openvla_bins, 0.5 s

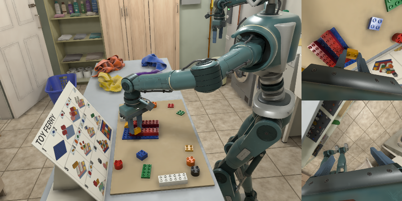R 425 -393 1532, 5 88 47, 52 -43 74, 110. L -63 118 1005, 5 88 48, -75 35 -57, 31. Base. Camera 644, -5 -88 -47

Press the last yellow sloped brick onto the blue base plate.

128 128 128 128 128 128 255 110 120 140 125 65 94 48 128 128 128
